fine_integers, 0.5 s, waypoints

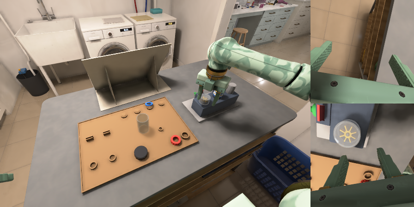R 463 -419 128, -2 -1 -100, -89 -46 2, 55. L 476 363 80, 42 0 -91, 0 -100 0, 110. Base. Head -25 44. Camera 161 -35 527, 65 -30 -70, -42 -91 0
46333,-41943,12754,26694,-16283,-185,5520,47559,36291,7967,-30664,8,-6819,11000,0,0,0,-4368,7686

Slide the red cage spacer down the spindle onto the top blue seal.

40659,-24339,4546,28221,-13718,-151,5520,47554,36296,7977,-30666,9,-6827,11000,1,12,-2,-4366,7688
